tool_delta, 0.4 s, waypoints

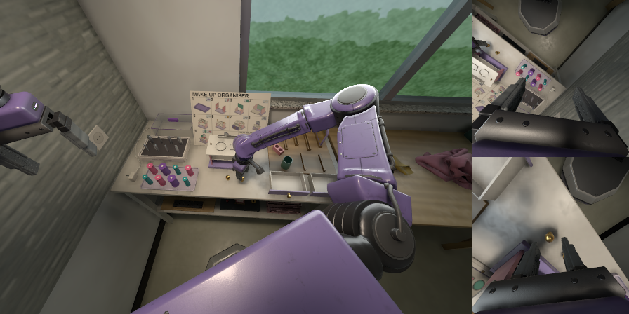R 31 660 373, 0 100 0, -54 0 -84, 44. L -355 261 186, 0 100 0, -90 0 -44, 94. Base. Head -26 54. Camera 729, 0 81 58, 100 0 0

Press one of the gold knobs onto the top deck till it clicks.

R501498550 L500500500 B500500500
